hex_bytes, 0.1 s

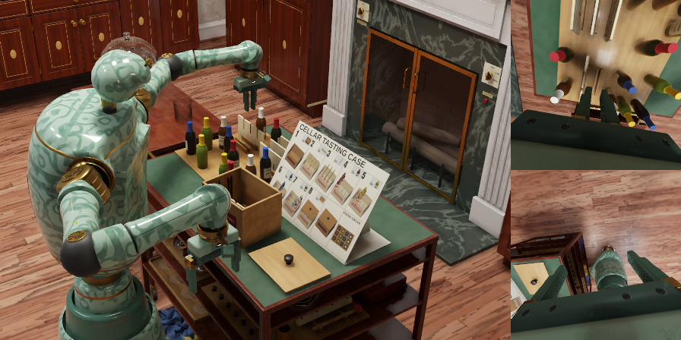R -94 1032 1241, 0 100 0, -78 0 -62, 110. L -20 1097 2281, 0 100 -1, -86 -1 -51, 16. Base. Camera 2072, 0 51 86, 100 0 0

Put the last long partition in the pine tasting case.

80080080080080080000075D793829800800800DA2800800800
